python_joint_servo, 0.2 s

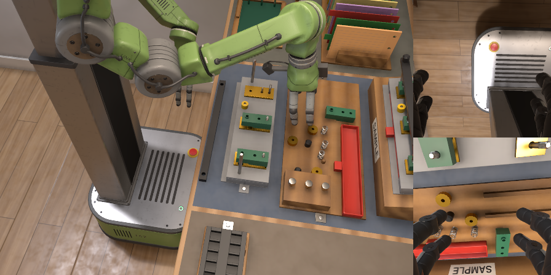R joints -18 -15 46 82 131 126 65, 485 -87 903, 21 -1 -98, 6 100 0, 85, tips 18 -50 147, 18 50 146, -18 49 147, -18 -50 147. L joints -22 -49 25 75 164 59 -84, 126 180 603, 0 0 -100, 0 -100 0, 126, tips 18 74 147, 18 -74 147, -18 -74 147, -18 74 147. Torso joints 768. Base. Camera 357 -750 1692, -10 55 -83, 99 17 -1
right.servo_j([-0.311, -0.259, 0.797, 1.426, 2.282, 2.207, 1.134])
right.gripper.move(0.085)
right.move_thumb(0.018, -0.050, 0.147)
right.move_index(0.018, 0.050, 0.146)
right.move_middle(-0.018, 0.049, 0.147)
right.move_ring(-0.018, -0.050, 0.147)
left.servo_j([-0.376, -0.858, 0.435, 1.305, 2.865, 1.032, -1.470])
left.gripper.move(0.126)
left.move_thumb(0.018, 0.074, 0.147)
left.move_index(0.018, -0.074, 0.147)
left.move_middle(-0.018, -0.074, 0.147)
left.move_ring(-0.018, 0.074, 0.147)
torso.move(0.768)
base.move(0.000, 0.000, 0.000)

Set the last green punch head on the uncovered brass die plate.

right.servo_j([-0.366, -0.136, 0.710, 1.369, 2.183, 2.193, 1.525])
right.gripper.move(0.084)
right.move_middle(-0.018, 0.050, 0.147)
left.servo_j([-0.374, -0.857, 0.435, 1.305, 2.865, 1.033, -1.473])
